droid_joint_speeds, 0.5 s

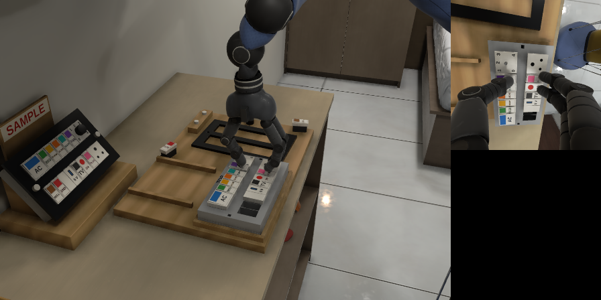R joints 125 20 -115 106 -69 34 4, 686 -10 106, -11 1 -99, -98 16 11, 48, tips 0 -36 178, 15 35 178, -15 34 178. Torso joints 466. Base. Camera 587 876 697, 16 -83 -54, -98 -18 -1

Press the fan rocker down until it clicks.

[-0.01, 0.00, 0.00, 0.00, 0.00, -0.01, 0.00, 0.60, 0.000, 0.008, -0.003, 0.000, 0.000, 0.000, 0.000, 0.000, 0.000, 0.001, 0.000, 0.000, 0.000]
